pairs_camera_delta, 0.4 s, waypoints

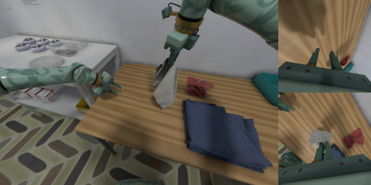R 132 -128 375, -1 49 87, 68 -63 36, 7. L -132 -18 552, 53 29 79, 60 -79 -11, 34. Base. Head 0 47. Camera 1253, 0 -68 -73

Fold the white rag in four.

R: position x=+40 y=-10 z=-3 rotation rx=+1.8 ry=+9.0 rz=+15.3 grip=-1 | L: position x=-1 y=+0 z=+1 rotation rx=+0.0 ry=+0.1 rz=+0.1 | base forward=+0 left=+0 turn_left=+0.1 | head pan=-0.4 tilt=+0.0
